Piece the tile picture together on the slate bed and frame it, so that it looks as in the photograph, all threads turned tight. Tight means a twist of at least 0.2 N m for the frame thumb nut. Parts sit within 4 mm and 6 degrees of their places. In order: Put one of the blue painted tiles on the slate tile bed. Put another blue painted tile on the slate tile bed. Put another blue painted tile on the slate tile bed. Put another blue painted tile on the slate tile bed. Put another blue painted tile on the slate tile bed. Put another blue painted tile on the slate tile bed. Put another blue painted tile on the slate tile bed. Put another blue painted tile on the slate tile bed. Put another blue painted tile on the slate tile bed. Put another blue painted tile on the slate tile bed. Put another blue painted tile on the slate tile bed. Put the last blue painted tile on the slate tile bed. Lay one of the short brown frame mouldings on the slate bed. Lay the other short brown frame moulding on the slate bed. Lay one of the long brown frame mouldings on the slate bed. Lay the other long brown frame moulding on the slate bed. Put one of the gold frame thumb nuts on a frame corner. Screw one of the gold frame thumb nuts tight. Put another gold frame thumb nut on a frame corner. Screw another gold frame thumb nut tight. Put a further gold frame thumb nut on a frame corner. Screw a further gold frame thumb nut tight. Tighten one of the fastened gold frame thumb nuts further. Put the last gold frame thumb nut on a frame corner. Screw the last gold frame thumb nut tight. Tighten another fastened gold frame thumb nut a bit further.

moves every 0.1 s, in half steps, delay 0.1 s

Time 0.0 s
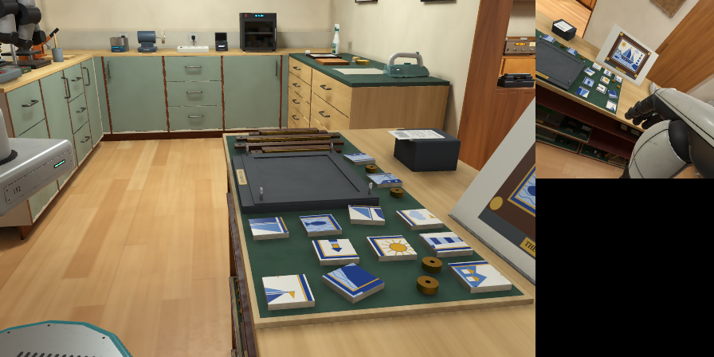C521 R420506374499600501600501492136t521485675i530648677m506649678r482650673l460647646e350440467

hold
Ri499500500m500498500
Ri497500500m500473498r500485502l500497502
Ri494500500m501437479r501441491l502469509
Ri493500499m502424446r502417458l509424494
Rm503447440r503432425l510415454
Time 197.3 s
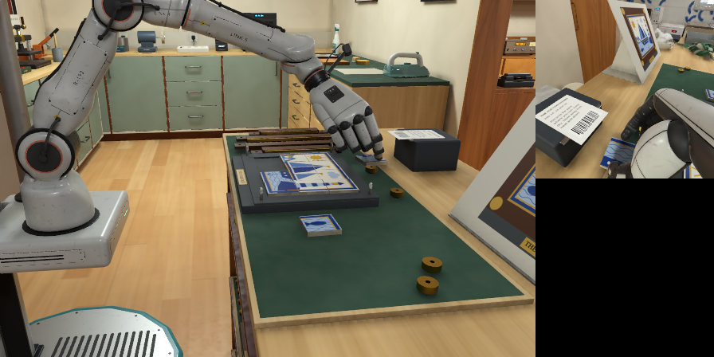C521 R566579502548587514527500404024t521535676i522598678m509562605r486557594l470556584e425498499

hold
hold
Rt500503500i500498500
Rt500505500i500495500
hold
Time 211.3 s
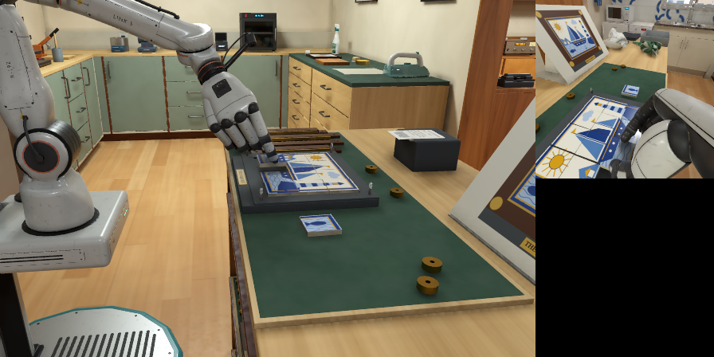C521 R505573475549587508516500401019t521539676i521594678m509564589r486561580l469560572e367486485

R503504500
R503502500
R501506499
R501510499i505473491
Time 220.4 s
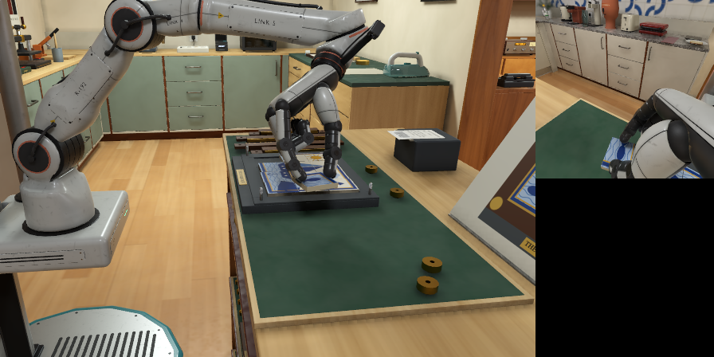C521 R522563429522586454410500456019t521538677i522593678m509564589r485561580l469560573e433502484

R463490594501446501500
R460492600503442500500
R459494605503438500500
R459496605501436501500
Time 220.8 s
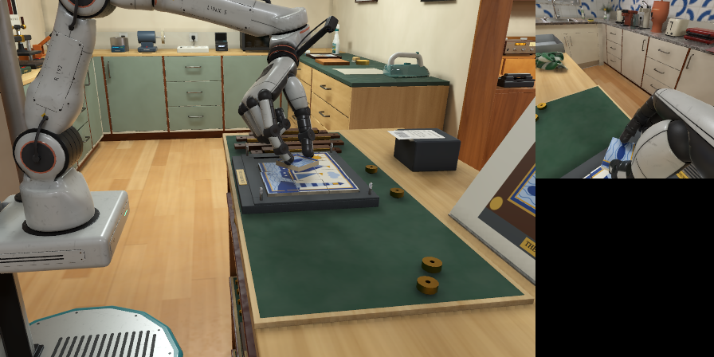C521 R516562449538586466433500426019t521538677i521593678m510564589r485561580l469560573e413491490

R458498607501434501500t501518495i502483495
R458502607503434500500
R461506604503434500500
R467512593501440501500
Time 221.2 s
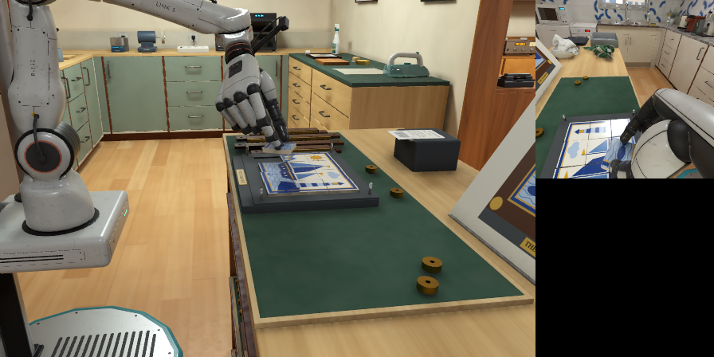C521 R508562473549586488477499403019t521538677i521593678m510564589r485561580l469560573e386485489

R471514577501450501500
R480512555503464500500
R486508535503476500500
R494502514
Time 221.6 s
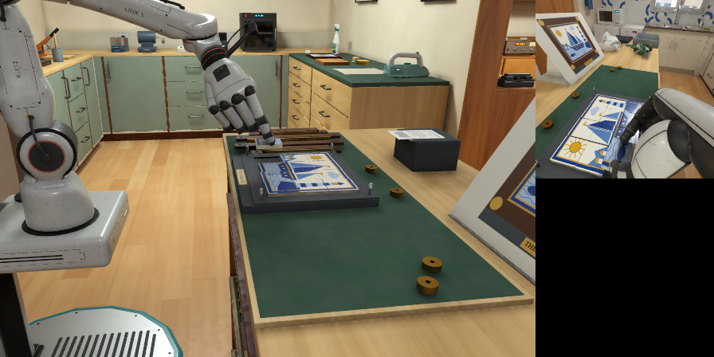C521 R503566490551586504510499401019t521538677i521593678m510564589r485561580l469560573e371486484

hold
R501498499501500501500
hold
R500502494504498502500
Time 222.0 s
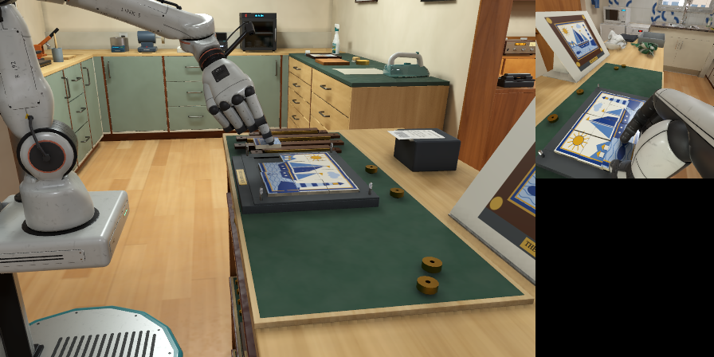C521 R503566491550586506513500401019t521538677i521593678m510564589r485561580l469560573e369486484

R500514489510498502500
R499524484513498502500
R499528490
R499524496503500500500
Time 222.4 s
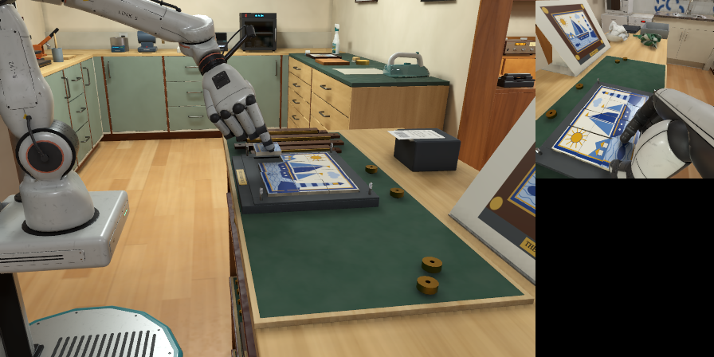C521 R503570489549586513514506401019t521538677i521593678m510564589r485561580l469560573e368486484

R500518500
R501510499
R503504500
R503504500
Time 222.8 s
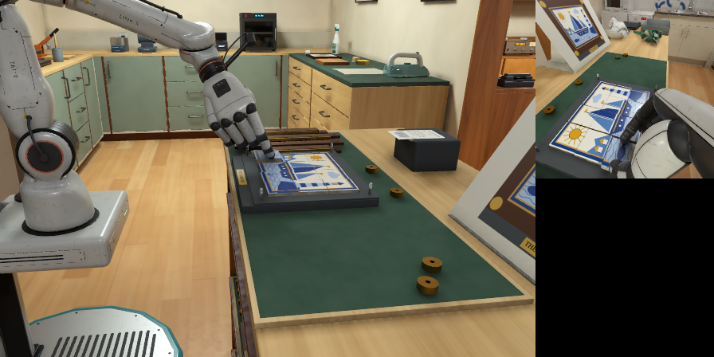C521 R503573489549586513514507401019t521538677i521593678m510564589r485561580l469560573e369486484

R501506499
R499508499t502517496i503484496m500500501
R499506499t501510497i502491497m500500503r500498503l501499502
Rt500502499i500500499m499498510r500498505l501497507
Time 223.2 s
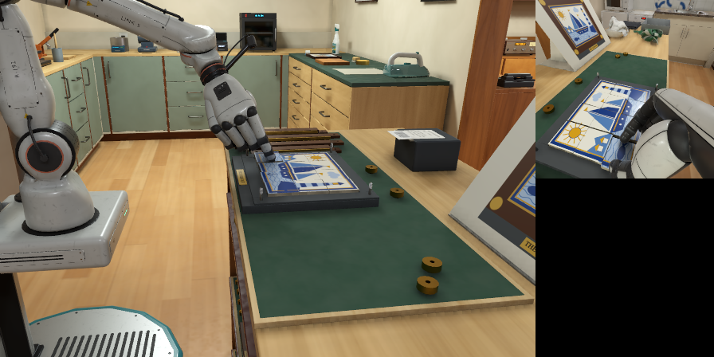C521 R503575489549586513514507401019t521538677i522593678m510564589r485561580l469560573e370486485

Rt500497500i499504500m499498514r501497511l501498507
Ri499504500r500499506l500499504
Rt500496500m500501507l500500502
R499498501494500500500t500497500i500501500m500501503r500500503l500500502
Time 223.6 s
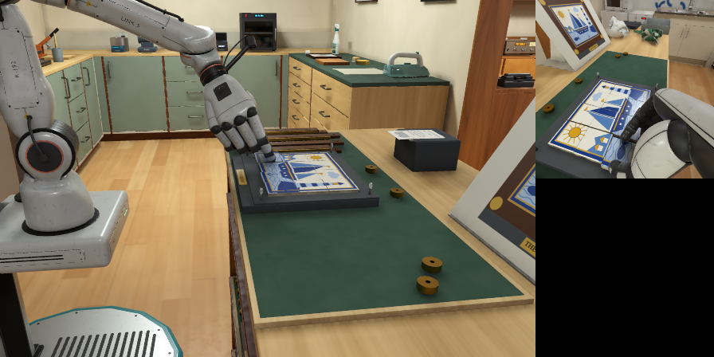C521 R503575489549586513514507401021t521537677i521597678m509561603r486558589l469557580e370486485

R494494506480500497500t500499500
R493492507475500497500r500500503l501500502
R496494501483500497500t500501500r500500502
R499500493l501499502
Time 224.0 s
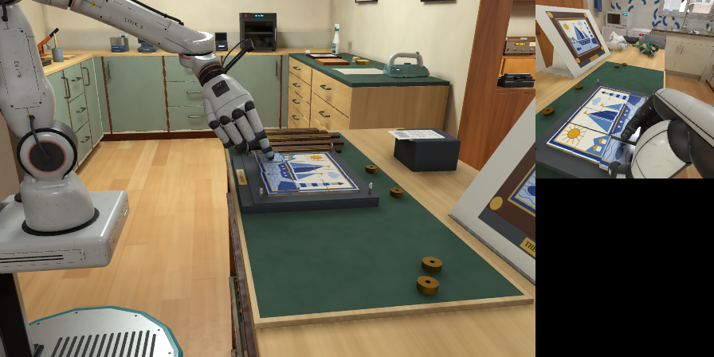C521 R502574490550587502514494401024t521535676i522598678m509562605r486557592l469557582e372486484

R500502489i500499500
R500498492
R500498494l500499501
R500498494
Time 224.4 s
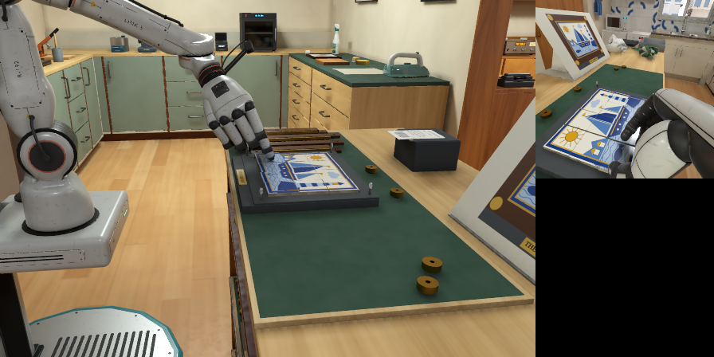C521 R503574488550586501514493401023t521535676i522598678m509562605r486557594l470556584e372486484

hold
hold
R500500500
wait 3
R501500499
hold
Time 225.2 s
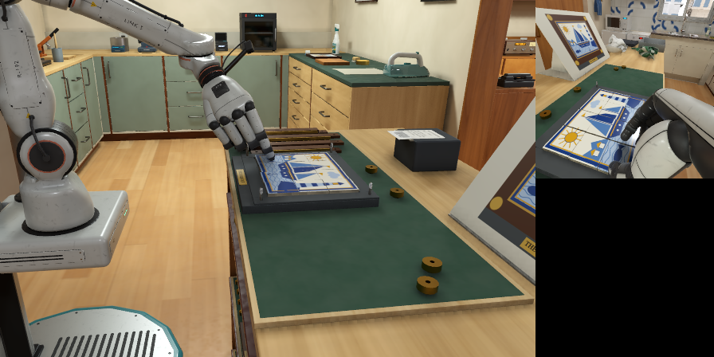C521 R503574487550586501514493401023t521535676i522598678m509562605r486557594l469555585e372486485

hold
hold
R499500496
hold
R500498497
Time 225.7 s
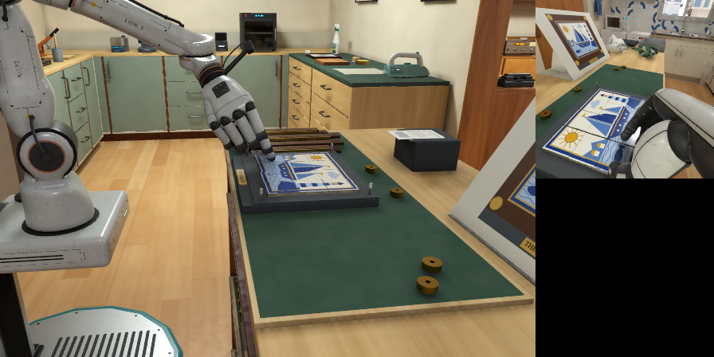C521 R503574487550586501514493401023t521535676i522598678m509562605r486557594l469555585e372486485

hold
hold
hold
R500494500
R499484501
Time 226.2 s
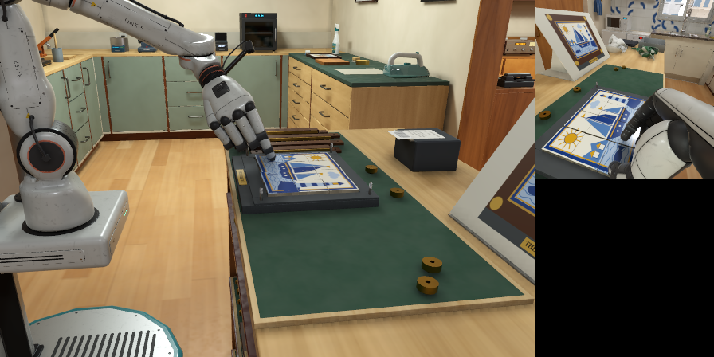C521 R503574487550586501514493401023t521535676i522598678m509562605r486557594l469555585e372486485

R499466501
R499454501
R500448500
R499454499
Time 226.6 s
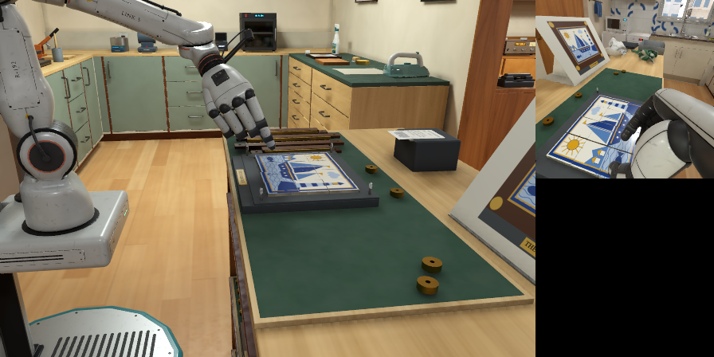C521 R503565487550586501514493401023t521535676i522598678m509562605r486557594l469555585e369486483

R499472499
hold
hold
R501500499
hold
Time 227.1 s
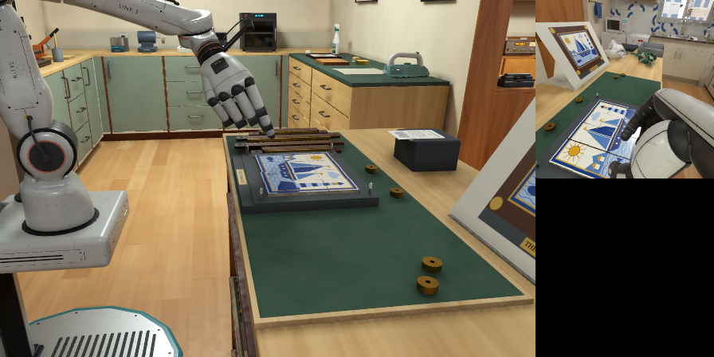C521 R503561487550586501514493401023t521535676i522598678m509562605r486557594l469555585e368486483

hold
R501498499
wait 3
Rt500499500i500502500m500500501
Rt500488503i501515503m499501516
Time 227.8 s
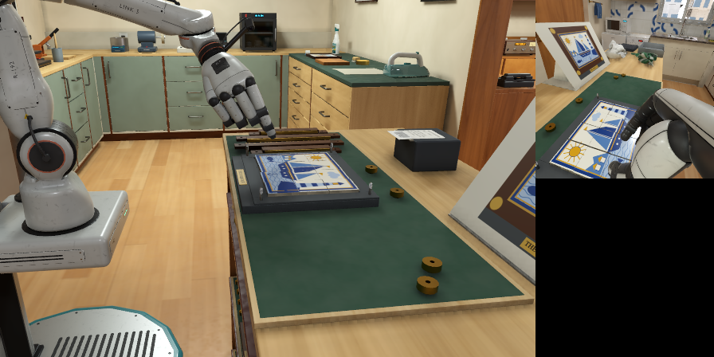C521 R503561487550586501514493401023t521535676i522598678m509562605r486557594l469555585e368486483

Rt500470503i503531503m498513545
Rt500462500i508540499m497553565
Rt500464496i507529497m500582551
Rt500477496i508519496m502569523
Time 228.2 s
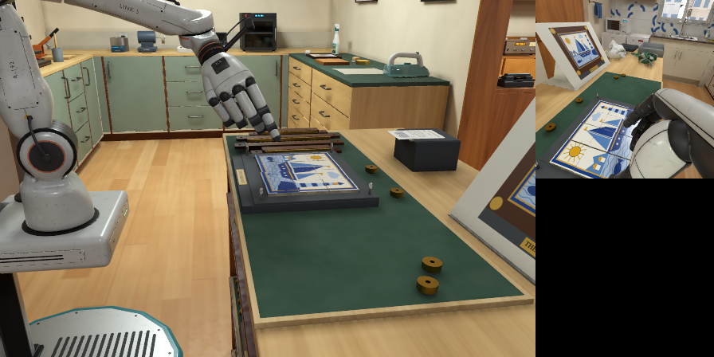C521 R503561487550586501514493401093t521501679i527636680m506595668r486557594l469555585e368486483

Rm503536503
hold
Rm500503500
R500498506500490503500t500505502i500494501m500493500
